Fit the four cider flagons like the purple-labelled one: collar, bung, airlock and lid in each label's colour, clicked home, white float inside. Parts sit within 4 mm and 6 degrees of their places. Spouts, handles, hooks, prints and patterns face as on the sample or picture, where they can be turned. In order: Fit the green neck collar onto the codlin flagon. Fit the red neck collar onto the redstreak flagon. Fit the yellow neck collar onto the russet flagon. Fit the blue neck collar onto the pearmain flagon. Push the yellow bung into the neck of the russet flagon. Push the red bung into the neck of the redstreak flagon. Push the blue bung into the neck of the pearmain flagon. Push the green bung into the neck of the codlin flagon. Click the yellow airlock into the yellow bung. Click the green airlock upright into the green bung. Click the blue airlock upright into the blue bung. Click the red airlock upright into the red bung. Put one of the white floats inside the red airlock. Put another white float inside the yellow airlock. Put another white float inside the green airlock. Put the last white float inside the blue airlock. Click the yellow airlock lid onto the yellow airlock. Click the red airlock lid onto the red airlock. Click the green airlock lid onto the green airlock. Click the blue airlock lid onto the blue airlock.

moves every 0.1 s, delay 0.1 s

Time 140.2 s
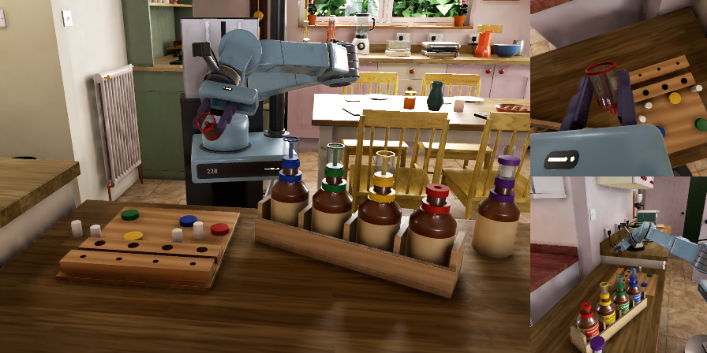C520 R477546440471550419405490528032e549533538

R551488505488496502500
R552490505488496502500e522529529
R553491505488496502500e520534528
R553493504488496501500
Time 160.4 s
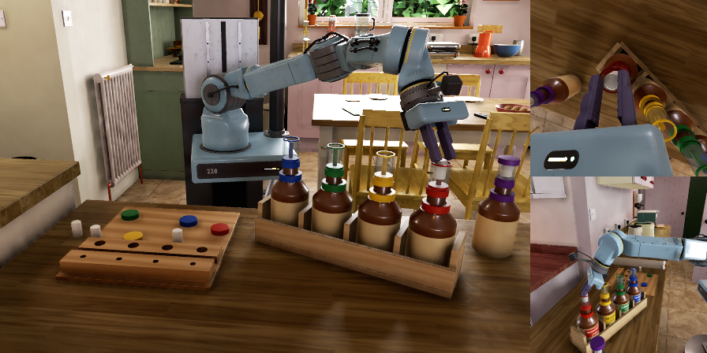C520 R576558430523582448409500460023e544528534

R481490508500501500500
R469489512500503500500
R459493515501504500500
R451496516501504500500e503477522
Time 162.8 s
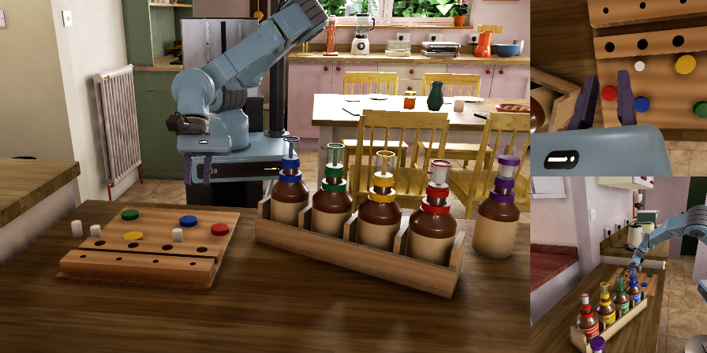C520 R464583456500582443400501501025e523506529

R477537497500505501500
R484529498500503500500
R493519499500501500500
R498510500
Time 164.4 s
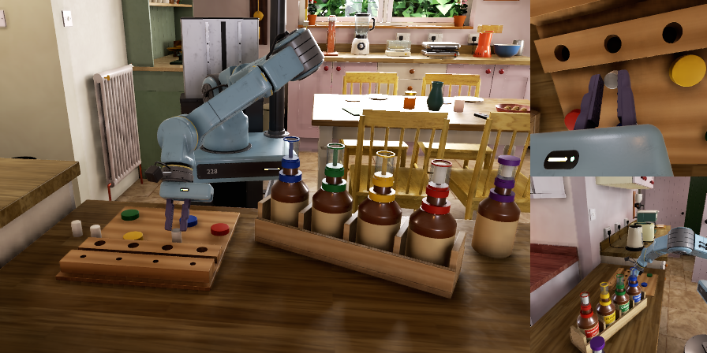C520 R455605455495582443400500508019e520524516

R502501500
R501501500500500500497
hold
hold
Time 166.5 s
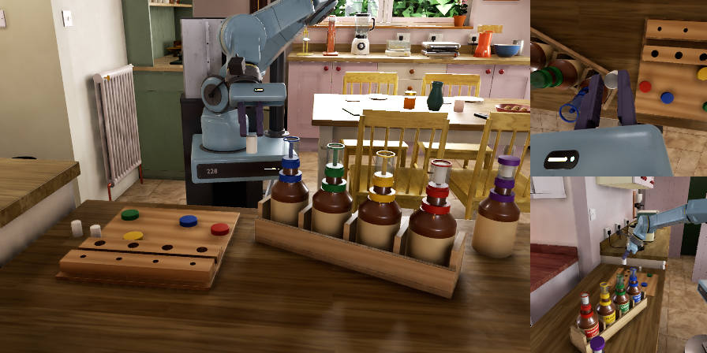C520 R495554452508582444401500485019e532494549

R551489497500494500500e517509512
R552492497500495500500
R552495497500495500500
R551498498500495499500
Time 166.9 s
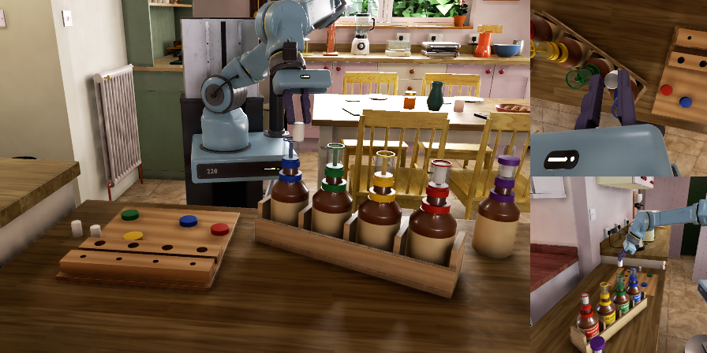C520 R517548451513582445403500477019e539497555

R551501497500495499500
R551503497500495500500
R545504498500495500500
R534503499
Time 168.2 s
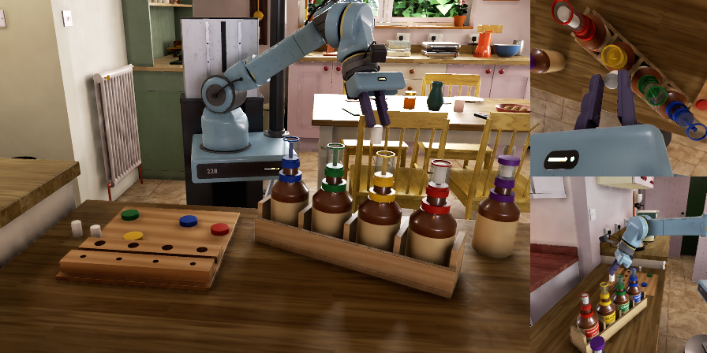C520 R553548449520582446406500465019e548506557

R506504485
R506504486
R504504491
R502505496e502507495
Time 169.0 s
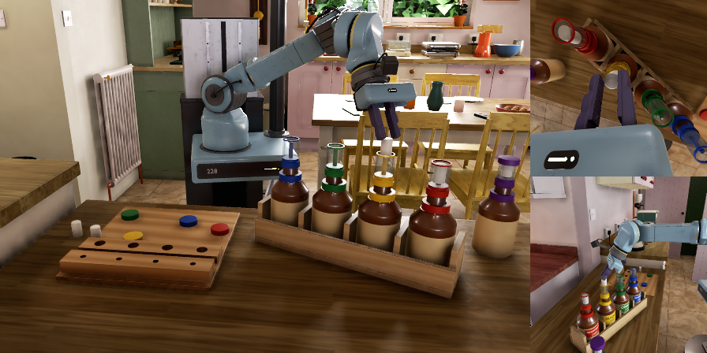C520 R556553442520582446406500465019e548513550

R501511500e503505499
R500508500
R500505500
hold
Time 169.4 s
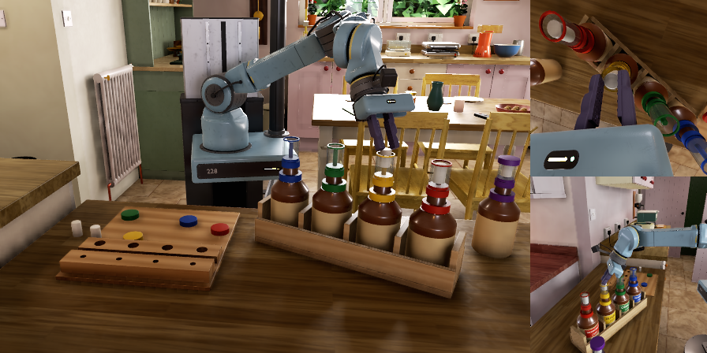C520 R556558442520582446406500465019e549514550

hold
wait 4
R499500500
R499499500500500500509
R498497501
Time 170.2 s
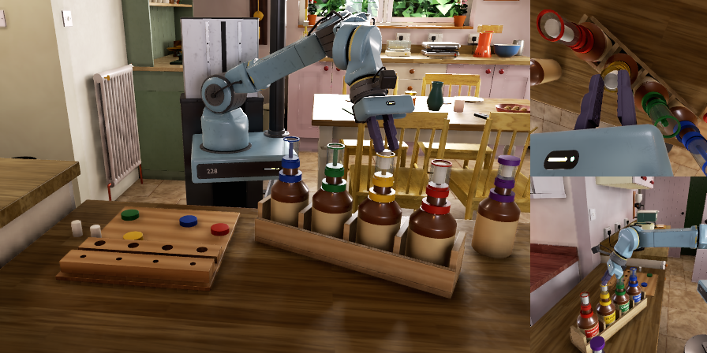C520 R556558442520582446406500465019e549515550

R495494502
R485490504500503500500
R474488505500506500500
R461490506500509500500
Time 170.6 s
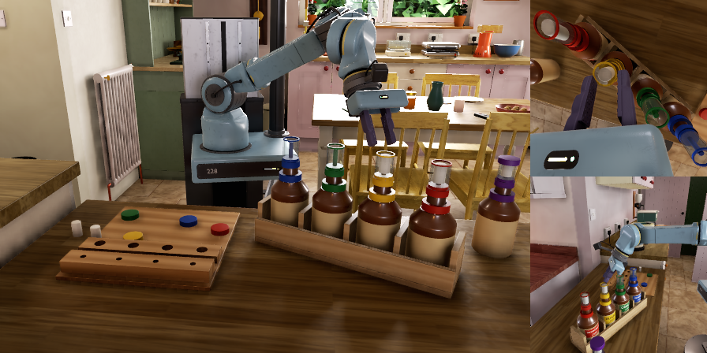C520 R551555443518582446405500468028e548512551

R452495505500511500500
R448499505500511500500e495493500
R447503506501511500497
R448507506501510500500
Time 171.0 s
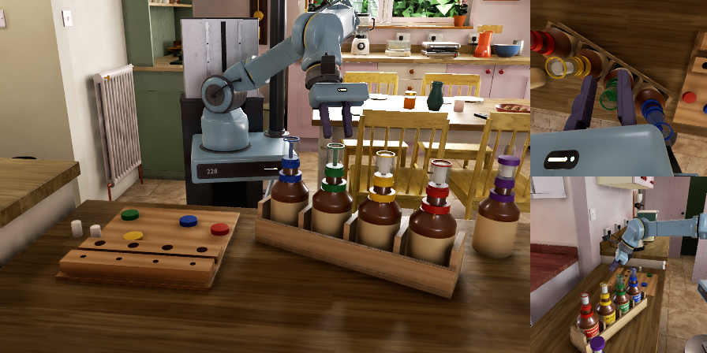C520 R530553446510582444401500483028e546507553

R447509506500509500500
R449511506500509501500
R449513506500509501500
R449514505500508500500e490499485
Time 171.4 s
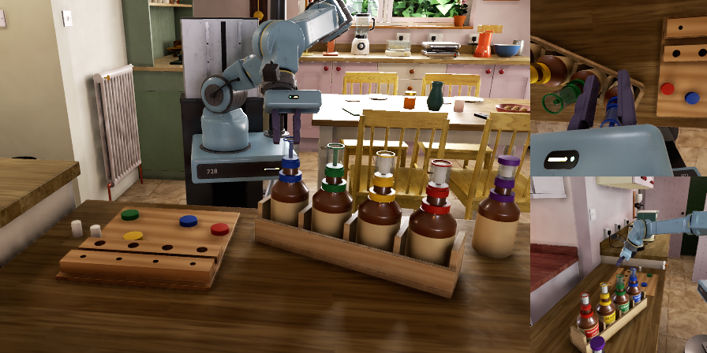C520 R507557448501582443400500498025e542505550

R450515505500507500500e488500483
R450517506500507500500e486500482
R450517507500507500500e484501480
R450517506500506500500e483502479
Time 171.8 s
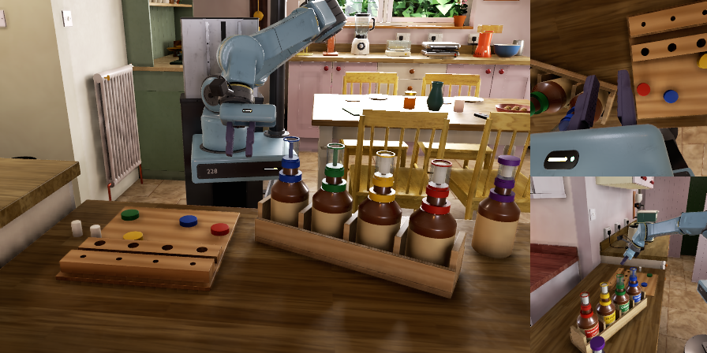C520 R488564450496582443400500507025e537504543

R451519506501506500500
R451520506501506500500
R453519506500506500500
R452520506500506500500
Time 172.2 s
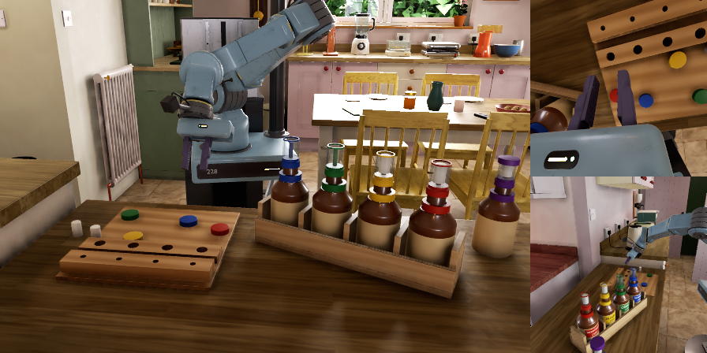C520 R463573453490582444402500518025e528505533

R451521506500506500500e476511473
R453521505500505500500e476514473
R454522505500505500500
R452523506500505500500
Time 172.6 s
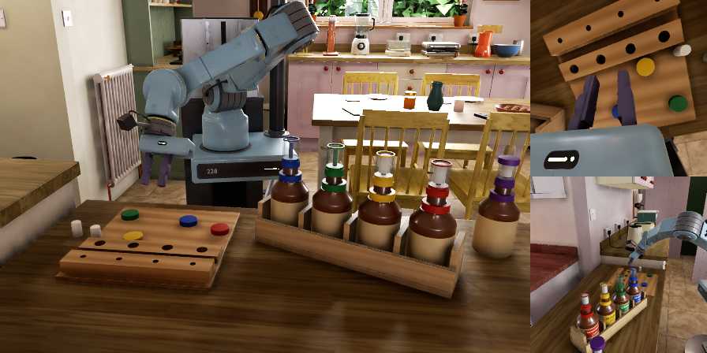C520 R442582456485582445403500526025e517510522

R453522506500505500500
R453523506500505500500
R455522506500505500500e469521478
R461523505500504500500
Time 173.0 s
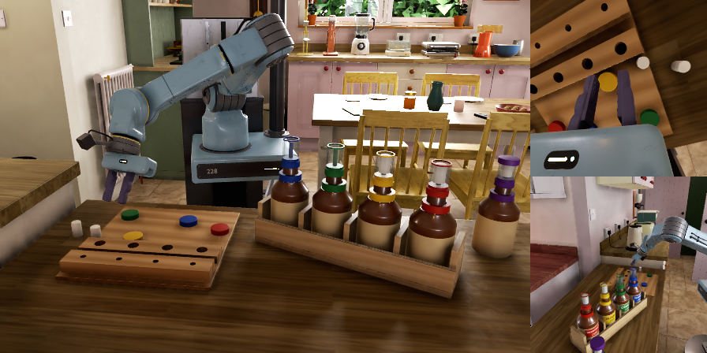C520 R421592458481582446406500534025e503516511

R470522504500503500500
R483516502500502500500
R493511501
hold
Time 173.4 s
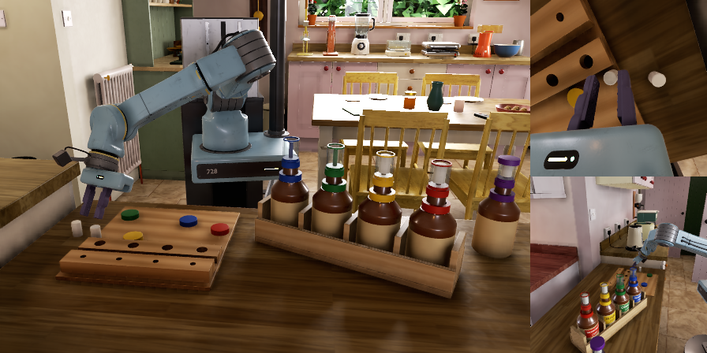C520 R410600460479582447407501537025e493524505

R500501500
hold
R500500500
hold
R501502499
R503505499
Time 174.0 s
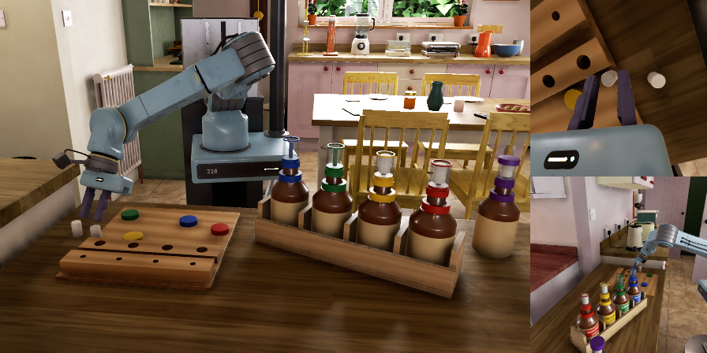C520 R410601460479582447407500537025e492525504

R504508498
R503509499
R502508499
R501505500500500500492
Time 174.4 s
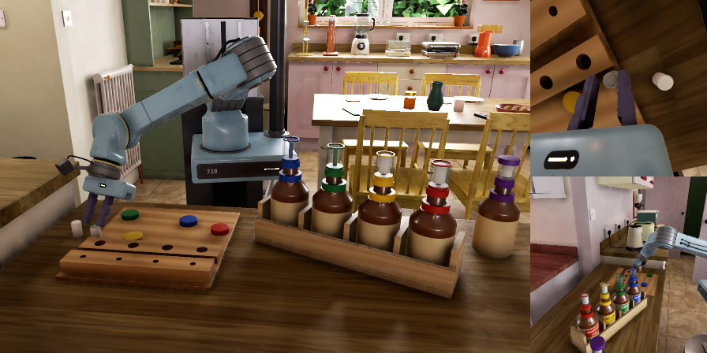C520 R411605459479582447407500537025e493528503

hold
R501501500
hold
R501500499
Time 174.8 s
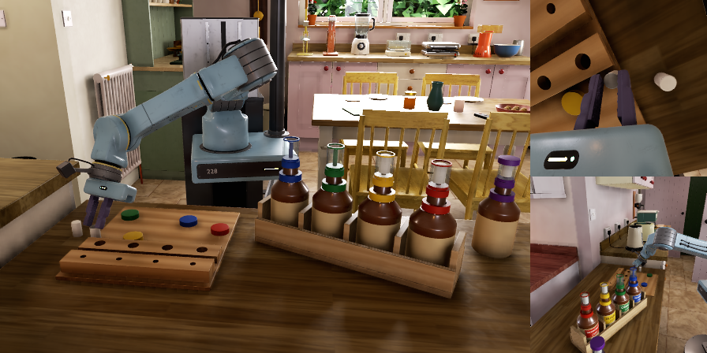C520 R411605459479582447407500537019e493529503

R500500499500500500497
hold
hold
R500496500
R501490500
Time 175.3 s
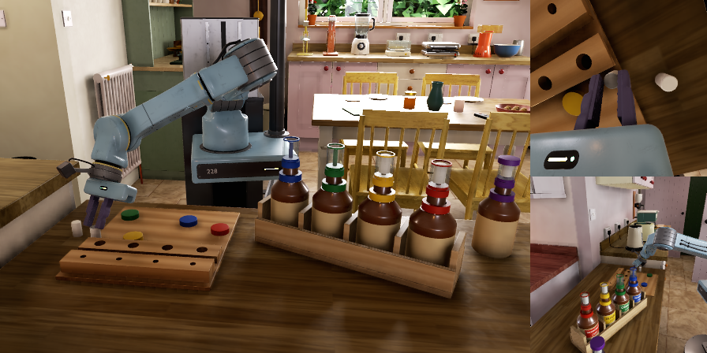C520 R412605459479582447407500537019e493529503

R506481500
R513474500500499500500e513481511
R525468501500497500500e521476516
R534467501500496500500
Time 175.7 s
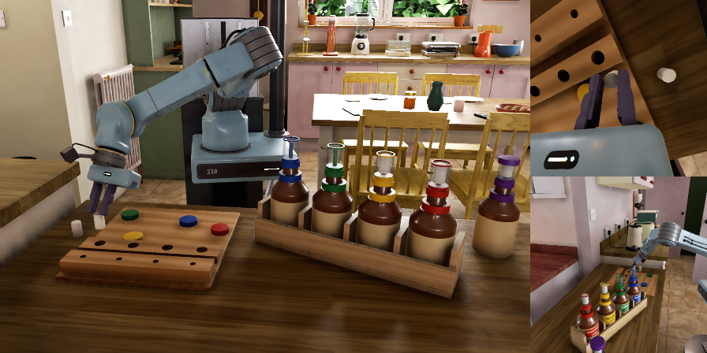C520 R416596459480582447407500536019e496523506

R540466500500495501500
R541467500500495501500
R543466501500495500500
R544466501500495500500
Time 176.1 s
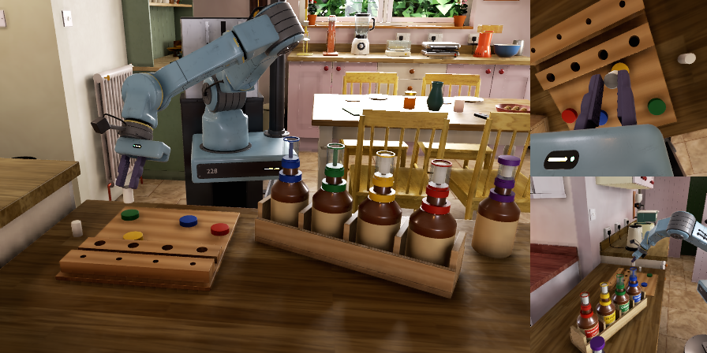C520 R431583459482582445405500530019e509510517

R544468500500495500500e527480532
R544469501500495500500e526484532
R544470501500494500500e523485532
R546469500500494500500
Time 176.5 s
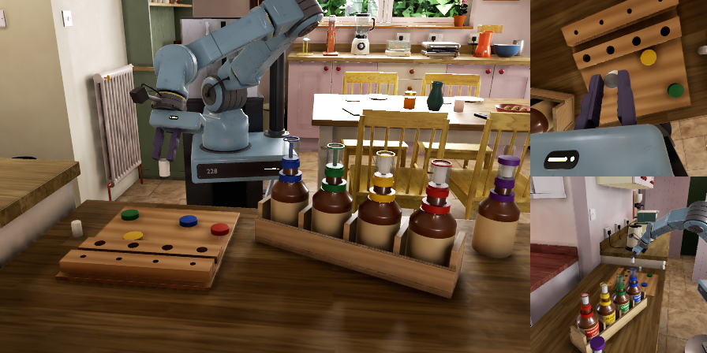C520 R453567460488582444402500522019e521501531

R547471500501494500500
R547473501500494500500
R548474501500493500500
R549476501500493500500
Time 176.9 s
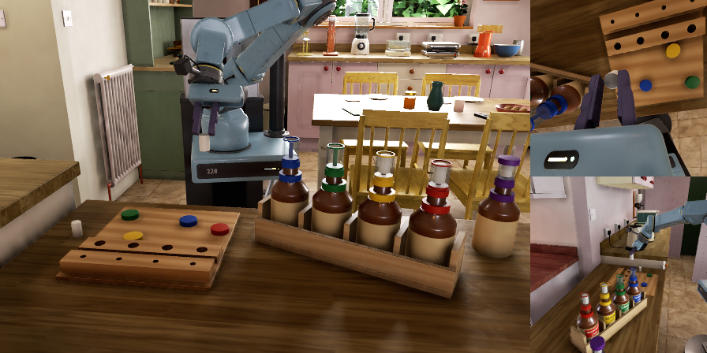C520 R474554460493582443401500512019e530495545

R549479500500492500500
R551481501500491500500
R552484501500491499500
R554488501500491499500
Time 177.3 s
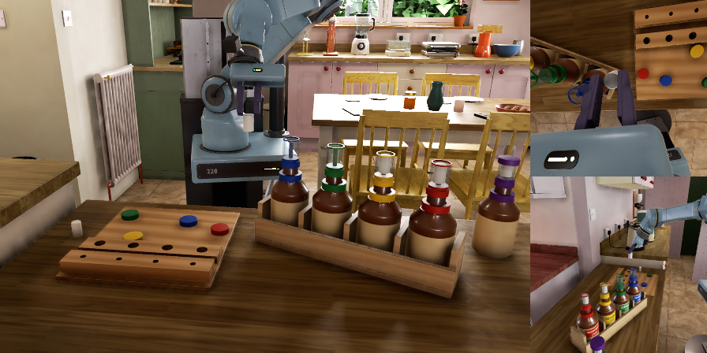C520 R496545461500582443400500499019e537493557

R553495501500490500500
R554501502500489500500e514508514
R551509502500488500500
R547514501500488500500
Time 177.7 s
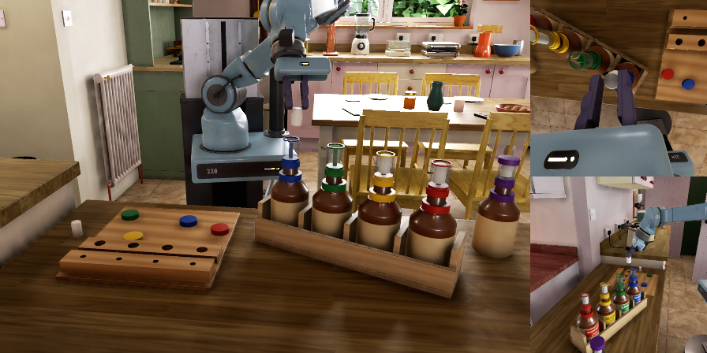C520 R519544461509582444401500484019e542495565

R533513501500491500500
R521510501500494499500
R509505500
hold
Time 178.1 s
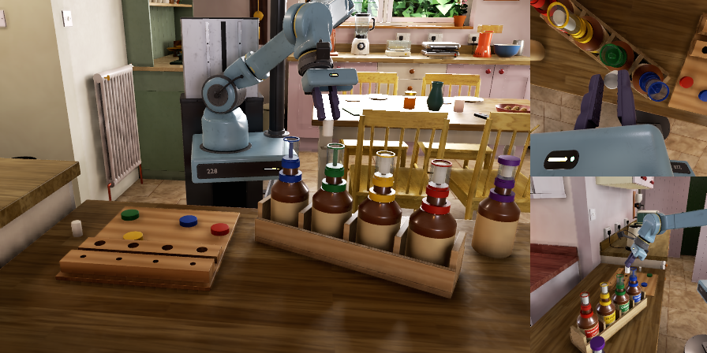C520 R532549462516582445404501472019e545497567

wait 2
R500500500
hold
R501501497
R502502493
R505503487
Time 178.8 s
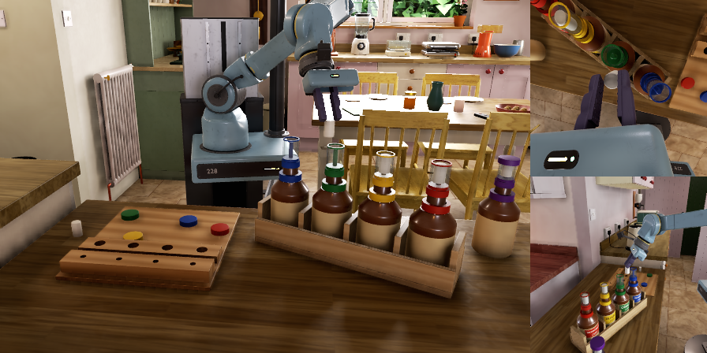C520 R533549461516582445404501472019e546498567

R506504484
R505505486
R504505491
R502505496
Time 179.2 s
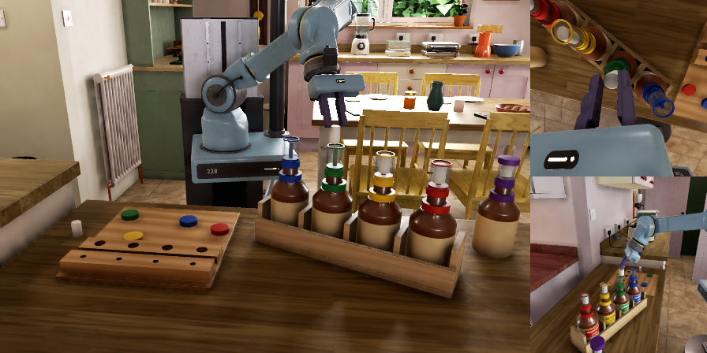C520 R535551455516582446404501472019e546501562

R501507499
R500509500
R500511500
R500512500
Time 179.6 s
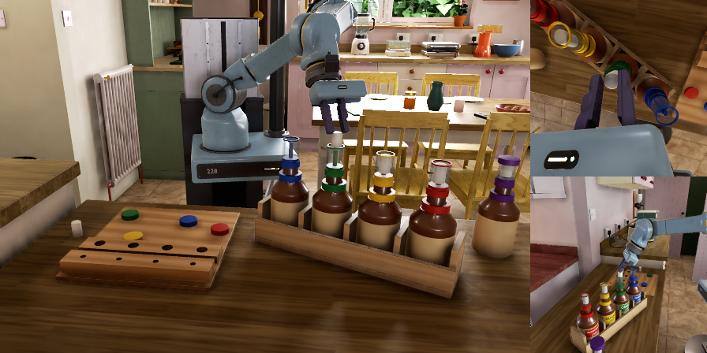C520 R535554454516582445404501472019e547503560

R500511500
R500508500
R500504500
hold
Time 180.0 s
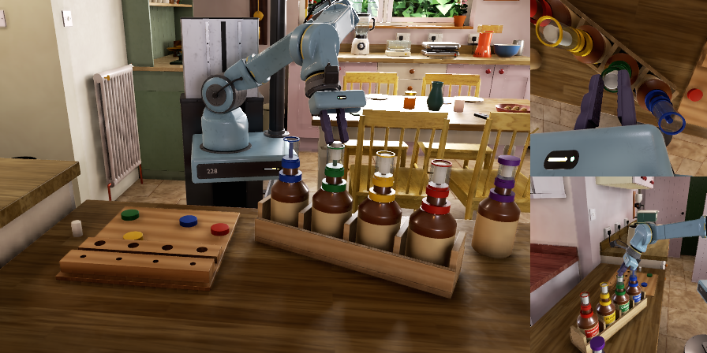C520 R535558454516582445404501472019e547504560

hold
hold
R500500500500500500503
hold
hold
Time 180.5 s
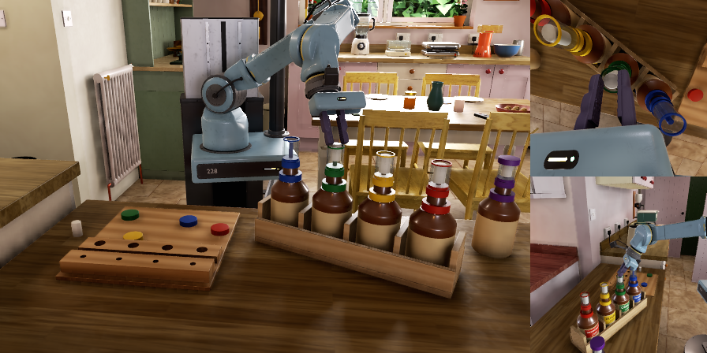C520 R535559454516582445404501472022e548505560

hold
R498498501500500501506
R496495502
R489491503500503500500
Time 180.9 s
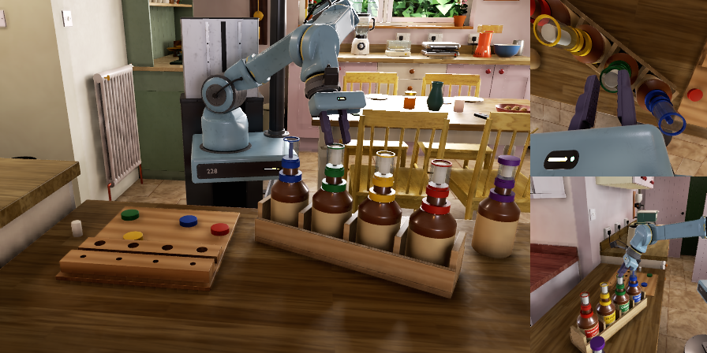C520 R535559454516582445404501472024e547504560

R477488504500506500500
R464489505500509500500e496494501
R453494505500512500500
R448500505500513500497
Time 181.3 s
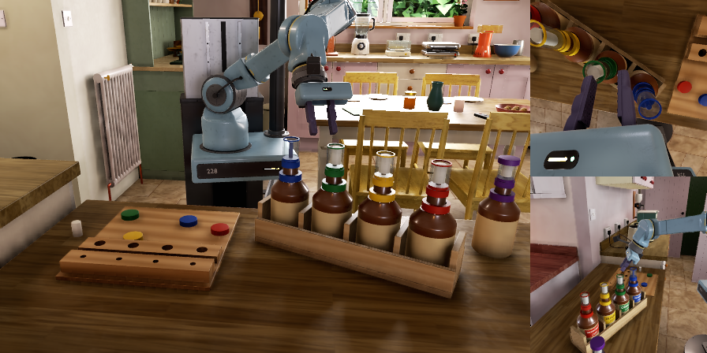C520 R525554456511582444402500480028e546502561

R445504506500512500500
R445507506500511500500
R447510505500510500500
R447513505500510500500e489501480
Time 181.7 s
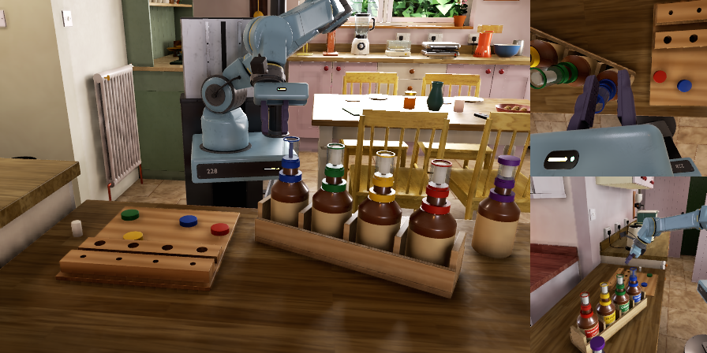C520 R502555459501582443400501498025e542499556

R448514506500509500500
R448516506500509501500
R448518506500508500500
R450519505501507500500
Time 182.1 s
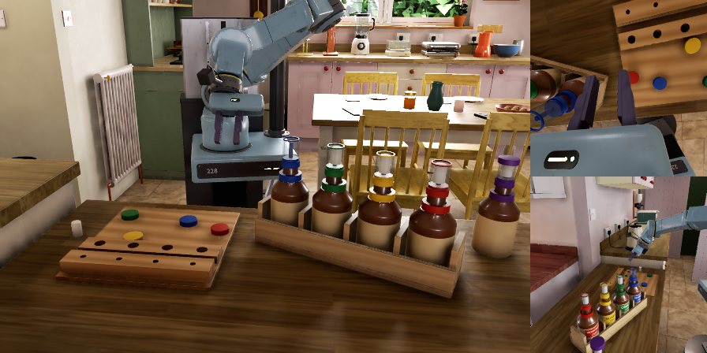C520 R478561461493582443401500513025e536499547

R449519505500508500500
R451520505500507500500e479509471
R451521506500507500500e477512469
R449521506500507500500e474512469
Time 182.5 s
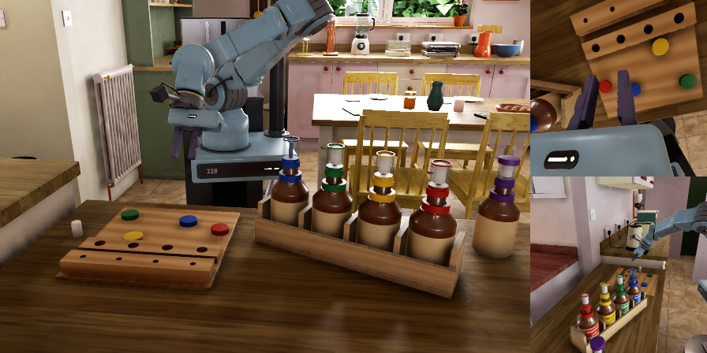C520 R456570463487582445403500524025e526501535

R451522506500506500500e472513469
R451522505500506500500
R452523505500506500500
R453523505500506500500
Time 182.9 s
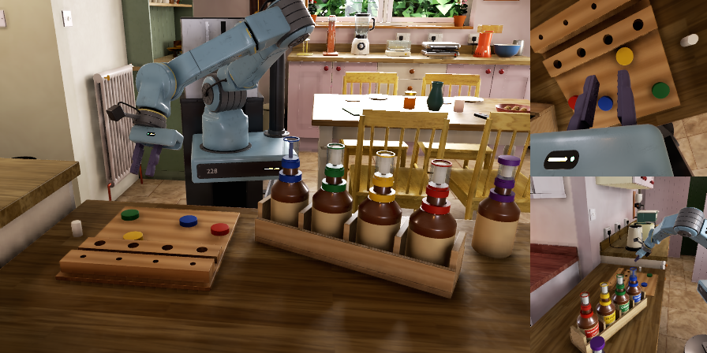C520 R434580466481582446406500533025e513507521

R452525506500506500500
R452525505500505500500
R453524505500505500500e464525477
R456525505500505500500
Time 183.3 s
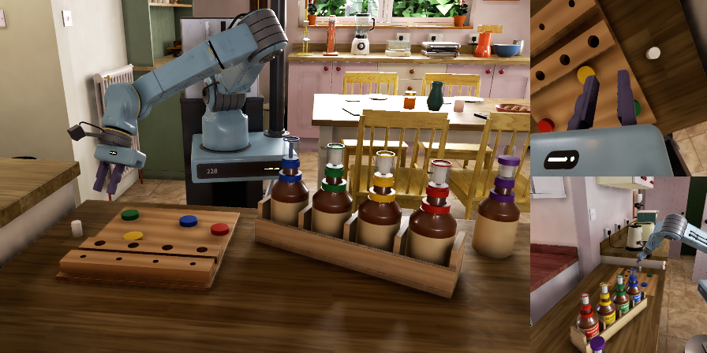C520 R413591468477582448409500541025e497515510

R464525504500504500500
R476520503500503501500
R488514502
R496508501500501500500
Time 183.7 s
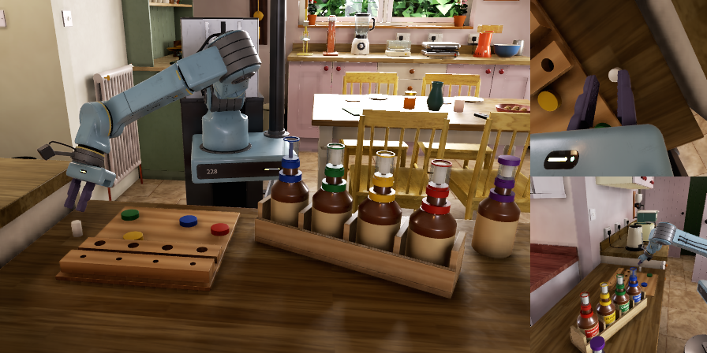C520 R397601470473582450412500547025e484525503

hold
hold
R501500500
hold
R501501499
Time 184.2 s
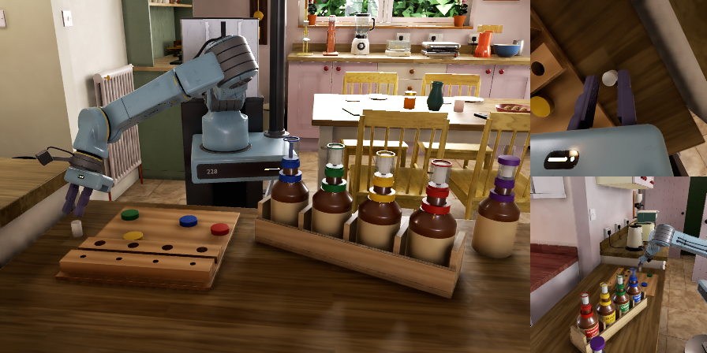C520 R396603470473582450412500548025e483527502

R501503498
R502506498
R503509499
R502509499
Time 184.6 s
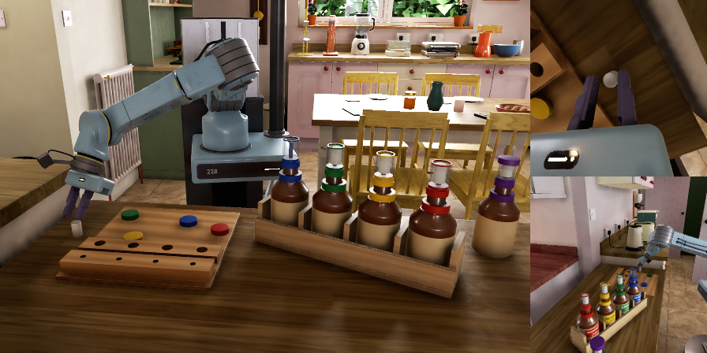C520 R397605469473582450412500548025e483528501

R501507499
R500504500500500500492
R501502500
hold
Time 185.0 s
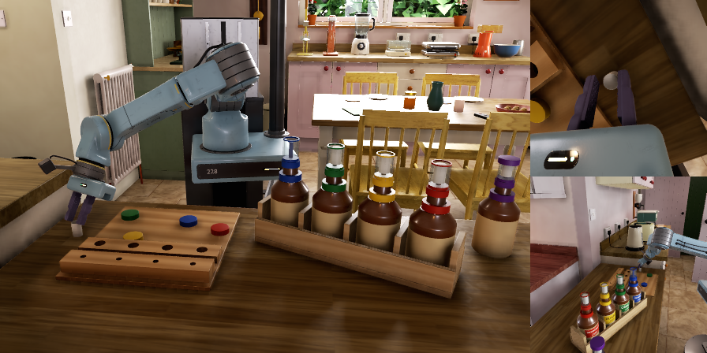C520 R397608469473582450412500548022e484531501

R501500499
R501500499
R501500500500500500497
hold
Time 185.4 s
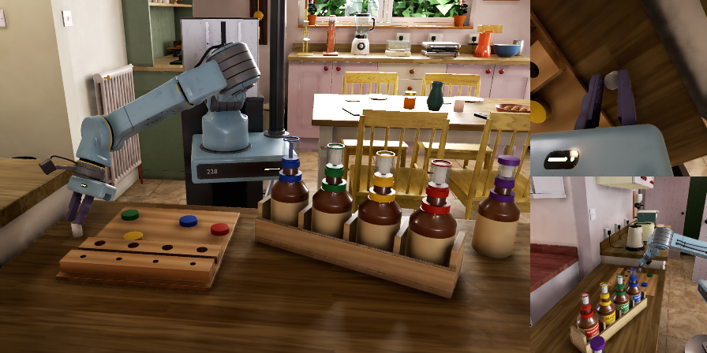C520 R397608469473582450412500548019e484531501

hold
hold
R500496500
R501490500
R506482500500499500500e507487505
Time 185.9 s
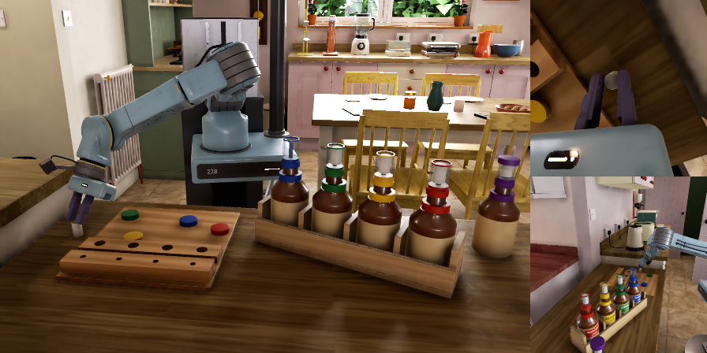C520 R398607469473582450412500548019e484530501

R514476500500498500500e514481509
R527474501500497500500e524476514
R539474502500495500500e532474518
R545473502500494500500
